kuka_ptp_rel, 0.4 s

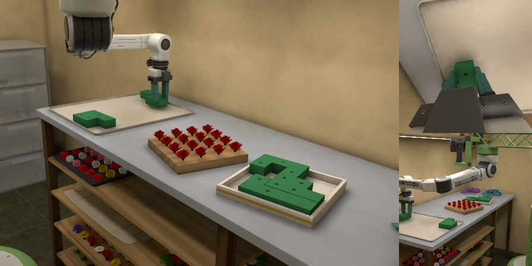R joints -73 77 89 76 -78 -88 84, 800 290 52, 0 0 -100, -100 -6 0, 44. Torso joints 332. Base. Camera -220 -1026 484, 65 68 -33, 73 -68 4

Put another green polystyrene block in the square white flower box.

PTP_REL {A1 -0.29, A2 3.55, A3 -2.16, A4 5.30, A5 -3.03, A6 -3.77, A7 -7.44}
GRIP(40.1)
